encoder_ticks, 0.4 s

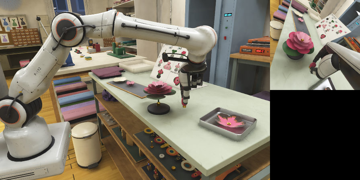R joints 14 37 66 12 91 -121, 720 -19 86, 0 1 -100, 33 94 1, 7, tips 22 47 176, 22 88 178, 10 62 96, -14 58 85, -30 58 77. Torso joints 405. Base. Camera 364 -680 398, 19 92 -34, 97 -22 -6
2203,2470,2802,2182,3080,675,7,22,47,176,22,88,178,10,62,96,-14,58,85,-30,58,77,405,0,0,2048

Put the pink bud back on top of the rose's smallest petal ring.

2180,2493,2664,2045,3335,505,0,23,55,174,23,81,176,10,63,90,-15,60,80,-30,59,73,405,0,0,2048
